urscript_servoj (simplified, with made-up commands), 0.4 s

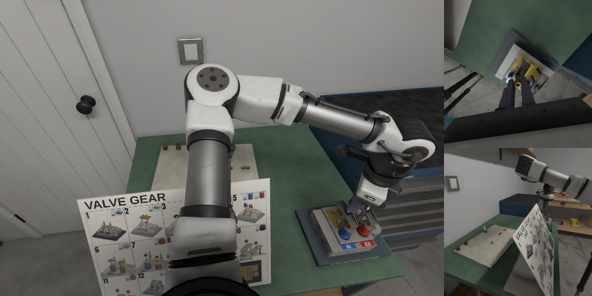R joints 0 109 94 113 -106 -79 -158, 488 -382 175, 1 -1 -100, 73 -68 1, 13. Torso joints 683. Base. Camera 251 -11 658, 71 -10 -70, -13 -99 0
servoj([0.0035, 1.9038, 1.6489, 1.9711, -1.8422, -1.3709, -2.7540])
rq_move(224)
set_torso([0.683])
set_base([0.000, 0.000, 0.0000])

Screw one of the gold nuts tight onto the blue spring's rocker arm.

servoj([-0.0010, 1.8886, 1.6631, 1.9799, -1.8189, -1.3532, -2.7582])
rq_move(233)
